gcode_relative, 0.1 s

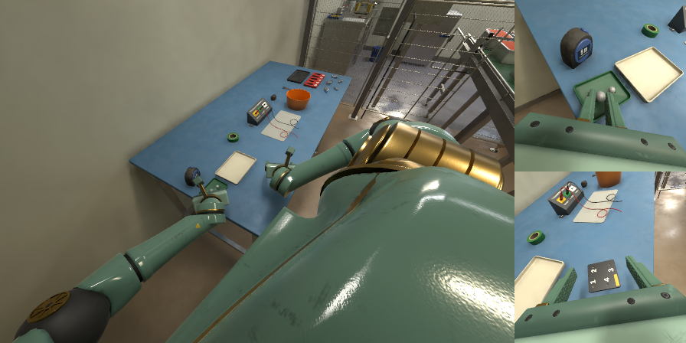R 331 -479 68, 50 -67 -55, -80 -60 -1, 90. L 462 -213 34, 67 -40 -62, -52 -86 -1, 17. Camera 89 -58 606, 41 -48 -78, -75 -66 0

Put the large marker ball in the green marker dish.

T1 G91 G1 X-2.1 Y-6.1 Z12.8
T2 G91 G1 X0.4 Y-0.1 Z-3.6 A0.0 B0.0 C0.0 S0.2
